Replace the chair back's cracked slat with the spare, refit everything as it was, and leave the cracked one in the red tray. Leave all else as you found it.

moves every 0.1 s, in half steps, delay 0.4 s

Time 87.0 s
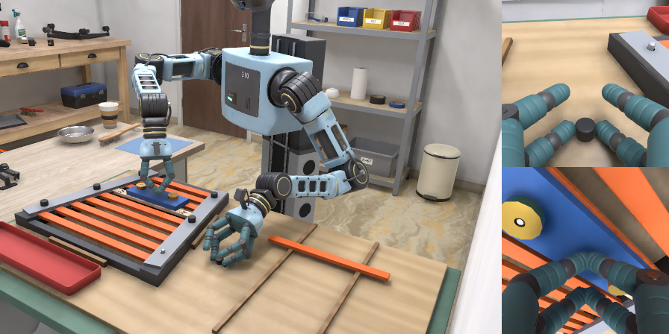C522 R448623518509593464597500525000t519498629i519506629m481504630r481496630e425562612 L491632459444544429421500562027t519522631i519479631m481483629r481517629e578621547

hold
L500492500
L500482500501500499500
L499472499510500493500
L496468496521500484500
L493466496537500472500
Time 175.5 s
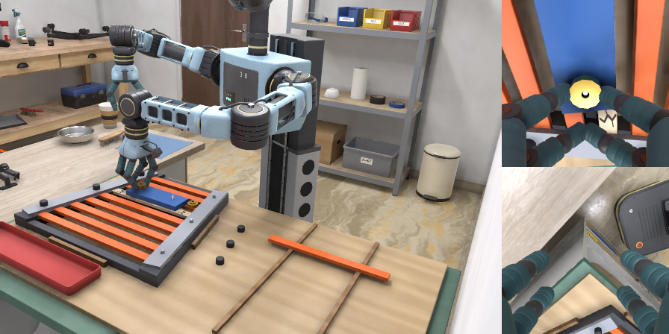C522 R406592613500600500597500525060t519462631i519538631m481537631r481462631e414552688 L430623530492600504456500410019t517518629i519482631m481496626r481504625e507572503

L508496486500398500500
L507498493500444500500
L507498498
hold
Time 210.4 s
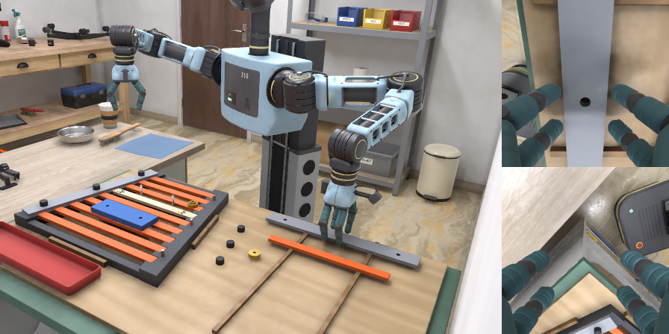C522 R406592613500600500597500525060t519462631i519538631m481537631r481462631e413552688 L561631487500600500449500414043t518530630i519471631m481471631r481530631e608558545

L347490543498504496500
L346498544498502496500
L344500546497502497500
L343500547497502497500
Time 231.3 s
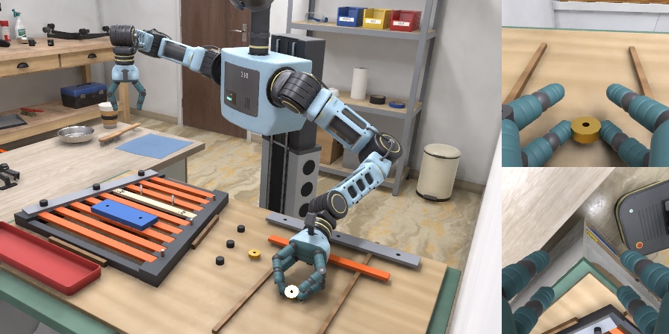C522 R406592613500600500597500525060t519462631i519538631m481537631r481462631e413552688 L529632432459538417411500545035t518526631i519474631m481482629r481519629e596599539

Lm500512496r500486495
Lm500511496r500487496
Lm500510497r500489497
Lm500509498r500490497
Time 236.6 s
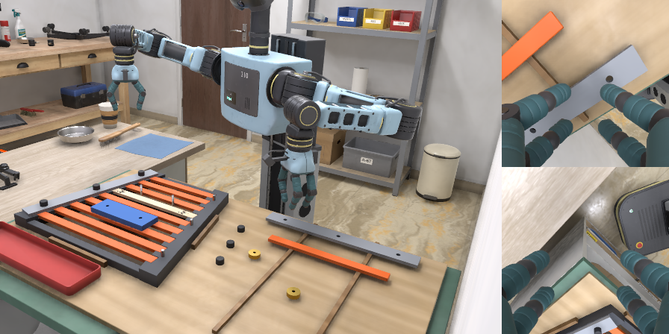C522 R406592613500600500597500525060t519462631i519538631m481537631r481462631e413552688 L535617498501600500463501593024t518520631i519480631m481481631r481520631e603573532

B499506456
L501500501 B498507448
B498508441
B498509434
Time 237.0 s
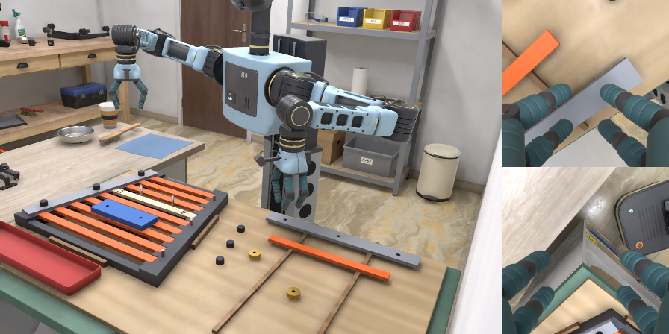C522 R407592619500600500598500520060t519462631i519538631m481537631r481462631e417552692 L530617497501600500468500595024t518520631i519480631m481481631r481520631e600573529

B498509429
B498510425
B498511422
B498511421
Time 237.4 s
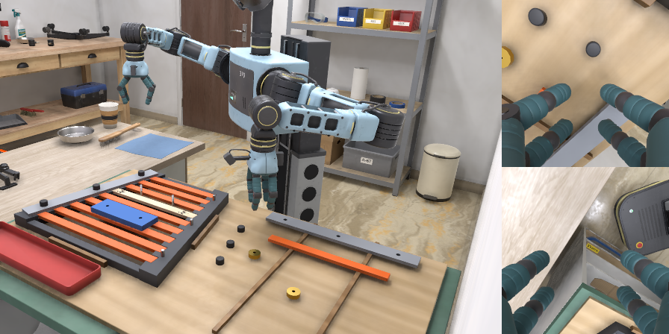C522 R410592636500600500600500503060t519462631i519538631m481537631r481462631e431552705 L511617495501600500485500599024t518520631i519480631m481481631r481520631e587573516

B498510422
B498510423
B498510426
B498509431
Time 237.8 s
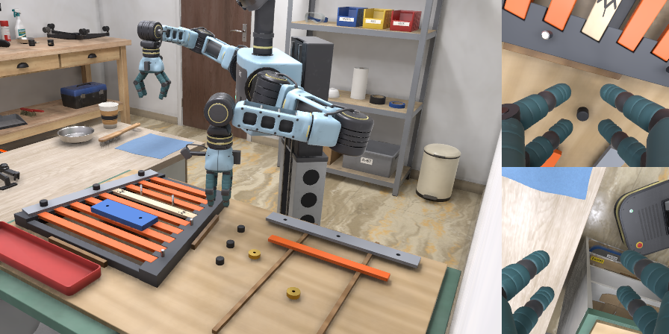C522 R420592658500600500598500480060t519462631i519538631m481537631r481462631e456552720 L486617498501600499508500600024t518520631i519480631m481481631r481520631e564573500

B498508436
B498508443
B498507450
B498505459
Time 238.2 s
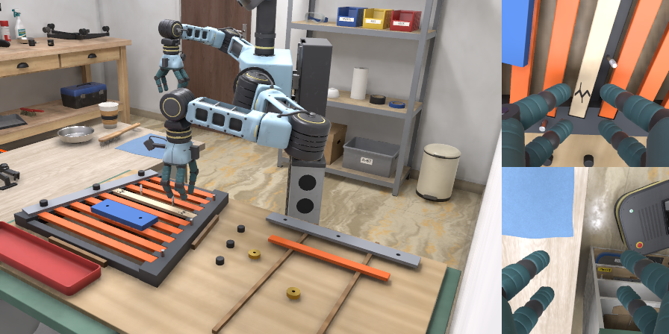C522 R435592678500600500591500458060t519462631i519538631m481537631r481462631e485552730 L462617507501600499531500595024t518520631i519480631m481481631r481520631e538573490

B499504469
B500503479
B500502488
hold
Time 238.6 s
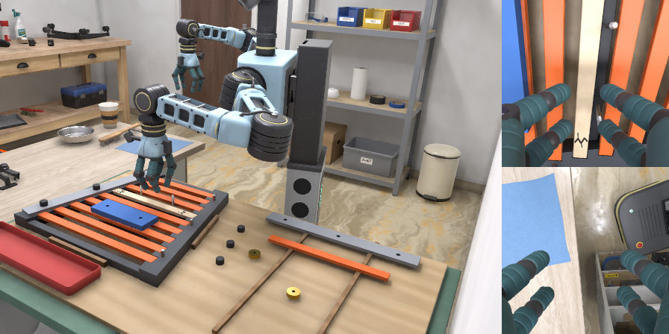C522 R448592689500600500582500443060t519462631i519538631m481537631r481462631e507552732 L446617516500600499546500589024t518520631i519480631m481481631r481520631e517573487

hold
hold
hold
hold
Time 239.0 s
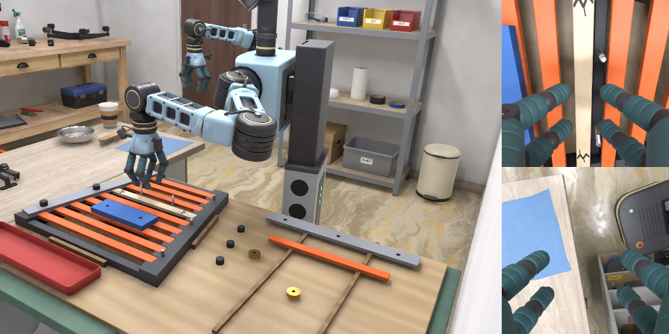C522 R453592692500600500579500439060t519462631i519538631m481537631r481462631e516552732 L441617520500600499551500586024t518520631i519480631m481481631r481520631e509573487

L507504493
L514508488501500501500
L514510488
L508510494
L503514497
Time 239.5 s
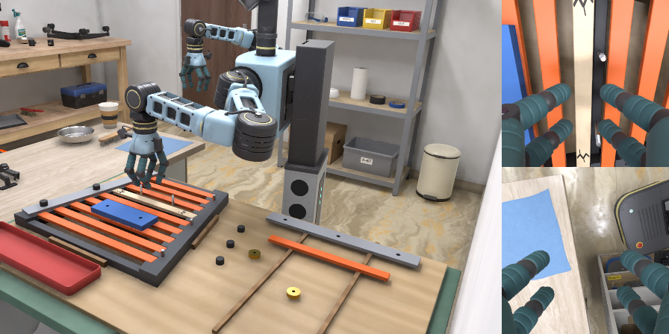C522 R453592692500600500579500439060t519462631i519538631m481537631r481462631e516552732 L441617520500600499551500586024t518520631i519480631m481481631r481520631e509573487

L501518499
L503520500
L503522500
L503522500
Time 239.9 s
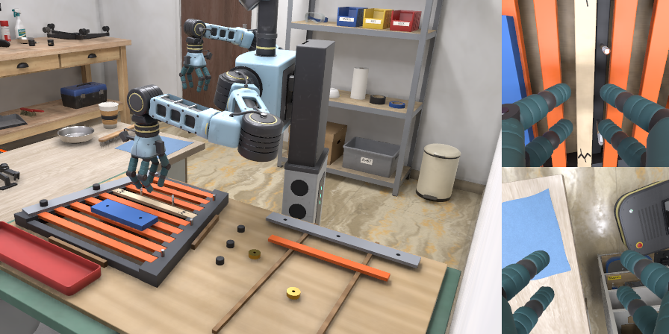C522 R453592692500600500579500439060t519462631i519538631m481537631r481462631e516552732 L443618518500600500551500586024t518520631i519480631m481481631r481520631e512573488

L503520500
L501514501
L501508501
hold
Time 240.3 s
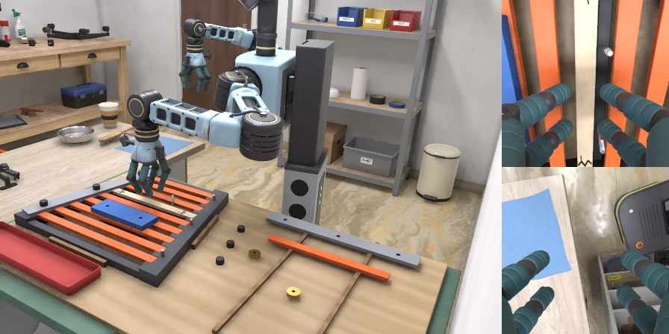C522 R453592692500600500579500439060t519462631i519538631m481537631r481462631e516552732 L442622518500600500551500586024t518520631i519480631m481481631r481520631e513573488

hold
hold
L503508500
L504516498e500506503
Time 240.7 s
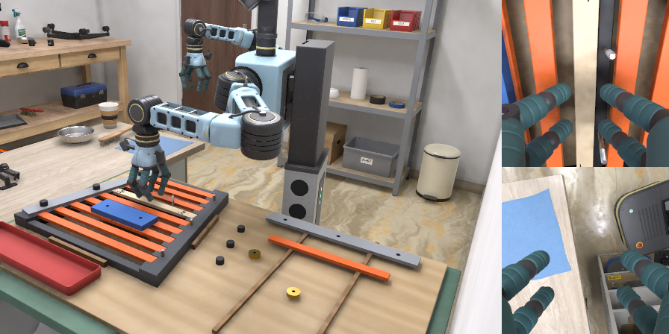C522 R453592692500600500579500439060t519462631i519538631m481537631r481462631e516552732 L442624518500600500551500586024t518520631i519480631m481481631r481520631e513572488

L504520498
L503520500
L501518499
L503514500
L503510500
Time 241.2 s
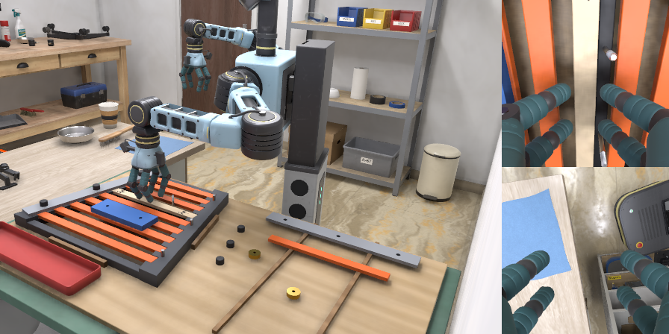C522 R453592692500600500579500439060t519462631i519538631m481537631r481462631e516552732 L442626518500600500551500586024t518520631i519480631m481481631r481520631e513572488

L503508500
hold
hold
hold
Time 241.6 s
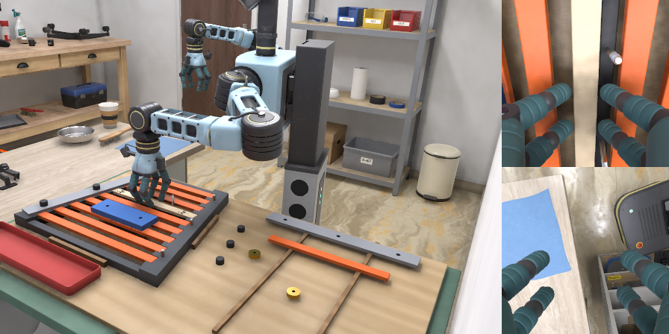C522 R453592692500600500579500439060t519462631i519538631m481537631r481462631e516552732 L443629518500600500551500586024t518520631i519480631m481481631r481520631e513573488

hold
Lt500496500i500505500m500504500r500495500
hold
Lt500496500m500505500r500495500
Lt500498499i500504498m500504498r500496498
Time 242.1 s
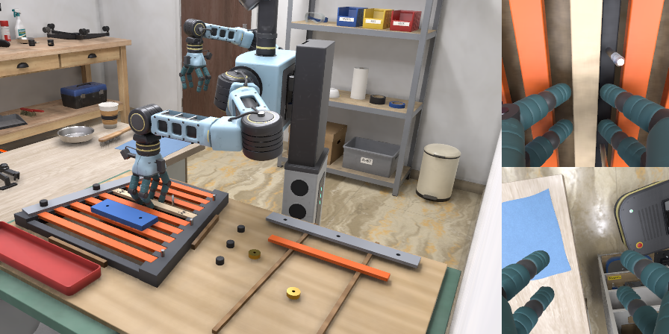C522 R453592692500600500579500439060t519462631i519538631m481537631r481462631e516552732 L443630518500600500551500586024t518520631i519480631m481481631r481520631e513573488

L503498500500498497500t500492496i500514494m500514494r500486494
L503496500t500485493i500523489m500523489r500477489
L500492500497500494500t500484493i500525488m500525488r500475488
L503490500497500494500
L510492495497500494500
L517494491
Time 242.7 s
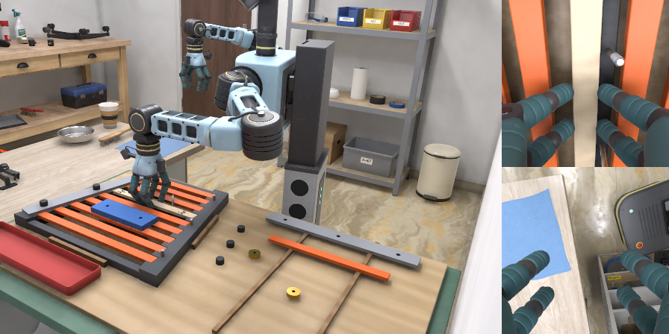C522 R453592692500600500579500439060t519462631i519538631m481537631r481462631e516552732 L443630518500600500551500586018t518517631i519483631m481483631r481517631e513572488

L524496489
L525496488
L521492489e529506508
L515486492
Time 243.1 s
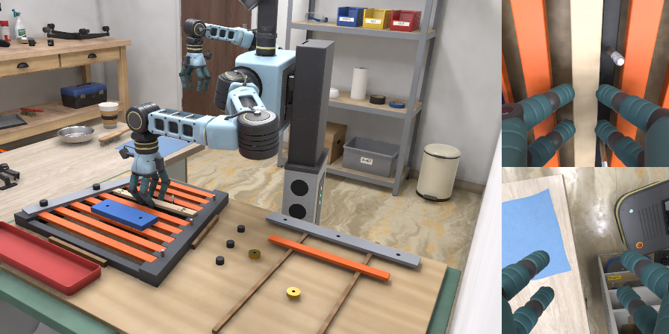C522 R452592692500600500579500439060t519462631i519538631m481537631r481462631e516552732 L443629518503600498551500586016t518516630i519484630m481484630r481516630e511572487

L508476497501500501500
L503464497500500503500
L495456490500500503500
L482454478
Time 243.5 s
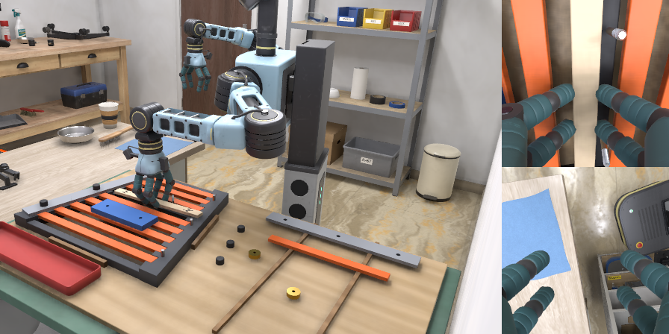C522 R453592692500600500579500439060t519462631i519538631m481537631r481462631e516552732 L447628515504600498550500586016t518516630i519484630m481484630r481516630e516572489

L456462450e466478487
L428474424501500501500e444476483
L409486404e432482482
L399492394
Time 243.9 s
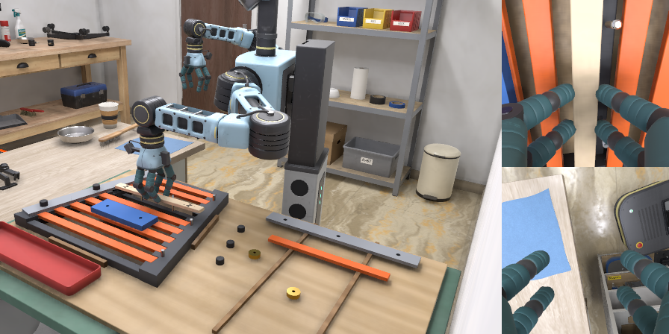C522 R453592692500600500579500439060t519462631i519538631m481537631r481462631e516552732 L447623515503600499550500586016t518516630i519484630m481484630r481516630e517572489

L398496390
L396498391
L396500391499502504500e405490496
L396500391e398494503
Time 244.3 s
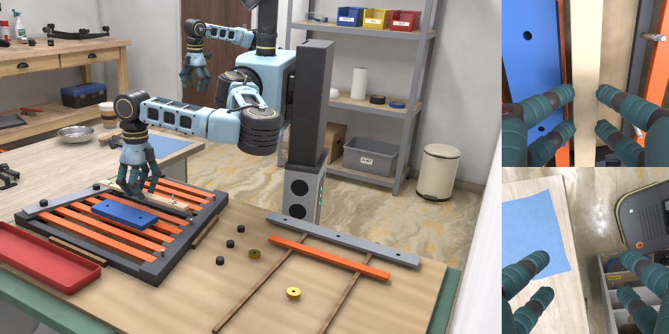C522 R453592692500600500579500439060t519462631i519538631m481537631r481462631e516552732 L437618504503600500550499586016t518516630i519484630m481484630r481516630e510570487

L398500390
L398500390
L399506391497500503500
L403516398
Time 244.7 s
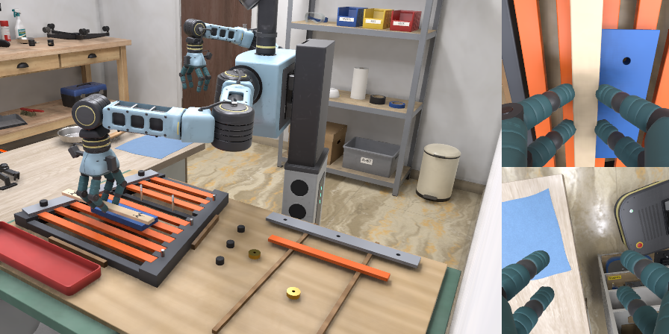C522 R453592692500600500579500439060t519462631i519538631m481537631r481462631e517552732 L420618487503600501551498586016t518516630i519484630m481484630r481516630e495567485

L427528423496500504500
L455538449
L479530472
hold
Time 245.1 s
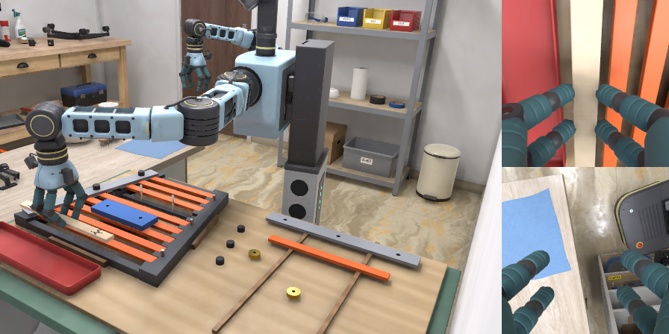C522 R453592692500600500579500439060t519462631i519538631m481537631r481462631e516552732 L402619468502600502551497586016t518516630i519484630m481484630r481516630e475565488

hold
L501500499
hold
hold
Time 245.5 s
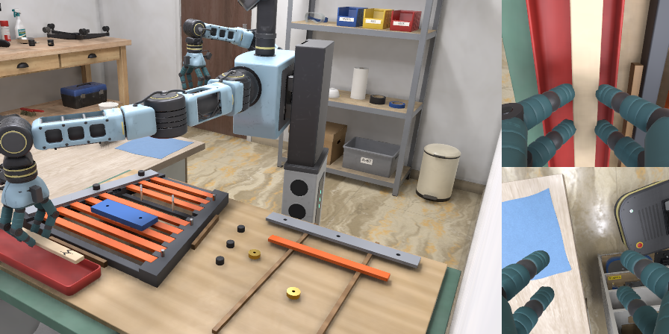C522 R452592692500600500579500439060t519462631i519538631m481537631r481462631e517552732 L392624458501600501551498586016t518516630i519484630m481484630r481516630e459565495

L496502502
L493508502
L493514502500498500500
L496520502
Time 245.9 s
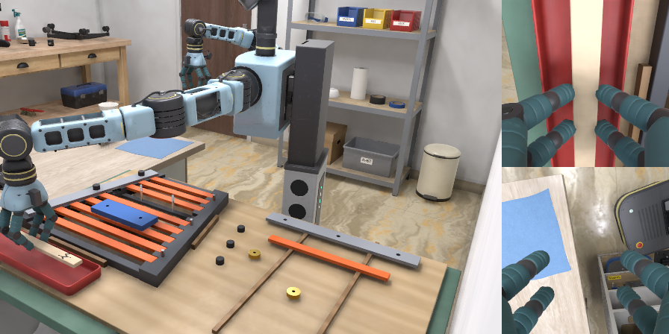C522 R453592692500600500579500439060t519462631i519538631m481537631r481462631e517552732 L392625457500600500551500586016t518516630i519484630m481484630r481516630e458565495

L499526501
L501530501
L503528503t500486494
L504522501
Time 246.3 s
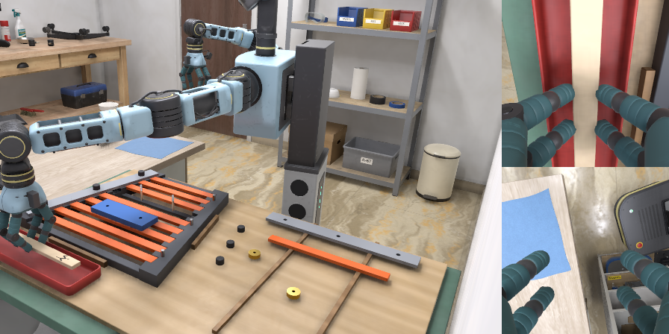C522 R453592692500600500579500439060t519462631i519538631m481537631r481462631e517552732 L391626457500600500551500586016t518516630i519484630m481484630r481516630e456566497

L504516501
hold
L501504501
hold
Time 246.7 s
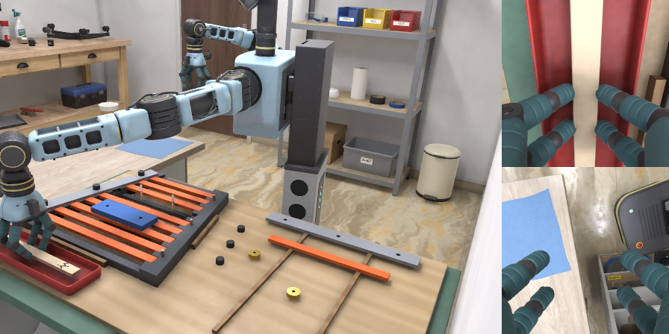C522 R453592692500600500579500439060t519462631i519538631m481537631r481462631e517552732 L390631457500600500550500586016t518516630i519484630m481484630r481516630e455567498

hold
hold
hold
hold
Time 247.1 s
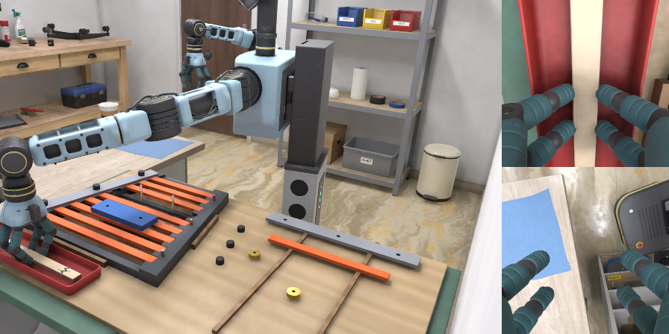C522 R453592692500600500579500439060t519462631i519538631m481537631r481462631e517552732 L390634457500600500550500586016t518516630i519484630m481484630r481516630e455568498

L503498503
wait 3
Lt500493498i500513495m500513495r500487495
L503500503t500499500i500499500m500499500r500499500
L503498503t500502500i500498500m500498500r500502500
L503494503t500504500i500496500m500496500r500504500
